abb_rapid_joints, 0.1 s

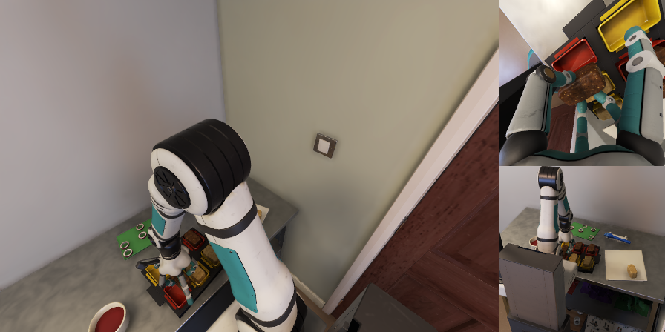R joints -10 15 138 7 28 86, 402 75 114, -1 6 -100, 13 -99 -6, 43, tips 0 -30 146, 93 -31 143, 17 24 146, -17 25 146, -97 -31 142. Torso joints 727. Base. Camera 2 126 866, 55 -56 -62, -71 -70 0
MoveAbsJ [-9.8,14.8,137.6,7.1,28.0,86.1], vmax, fine, tool0;
g_MoveTo 43.2;
Set_thumb [0.0,-29.6,146.3];
Set_index [92.7,-30.5,143.1];
Set_middle [16.7,24.1,146.3];
Set_ring [-17.1,24.5,146.1];
Set_little [-97.1,-31.4,141.9];
Set_torso [727.1];
Set_base [0.0,0.0,0.0];

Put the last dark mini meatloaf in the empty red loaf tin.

MoveAbsJ [-14.4,16.8,137.2,8.2,25.8,90.0], vmax, fine, tool0;
g_MoveTo 28.6;
Set_thumb [0.0,-24.7,144.3];
Set_index [92.8,-30.6,143.0];
Set_middle [14.8,20.0,144.6];
Set_ring [-15.1,20.6,144.7];
Set_little [-101.9,-33.2,137.5];
Set_base [0.0,0.1,0.0];
